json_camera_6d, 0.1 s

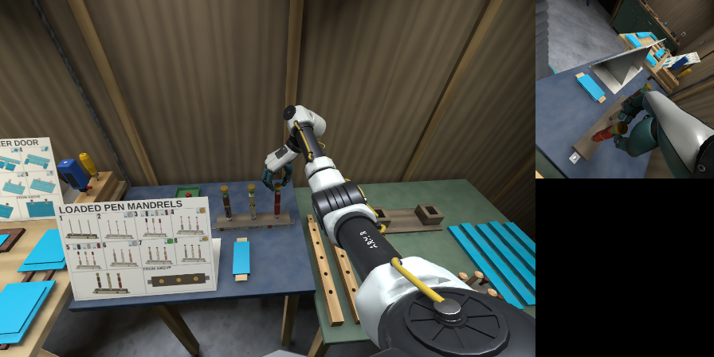R 34 20 810, 0 75 66, -94 22 -25, 27, tips 15 26 124, 24 68 125, 6 68 125, -10 40 66, -21 39 60. Base. Head -33 41. Camera 1557, 0 -75 -66
{"arm": {"position": [0.034, 0.020, 0.810], "rotation": [0.329, 0.626, -0.707, -0.944, 0.219, -0.246], "gripper": 0.027, "thumb": [0.015, 0.026, 0.124], "index": [0.024, 0.068, 0.125], "middle": [0.006, 0.068, 0.125], "ring": [-0.010, 0.040, 0.066], "little": [-0.021, 0.039, 0.060]}, "base": [0.000, 0.000, 0.000], "head": [-0.582, 0.722]}

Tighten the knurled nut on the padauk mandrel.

{"arm": {"position": [0.034, 0.020, 0.810], "rotation": [0.328, 0.626, -0.708, -0.945, 0.219, -0.245], "gripper": 0.018, "thumb": [0.015, 0.029, 0.124], "index": [0.023, 0.063, 0.125], "middle": [0.006, 0.063, 0.125], "ring": [-0.010, 0.040, 0.066], "little": [-0.021, 0.039, 0.060]}, "base": [0.000, 0.000, 0.000], "head": [-0.582, 0.722]}
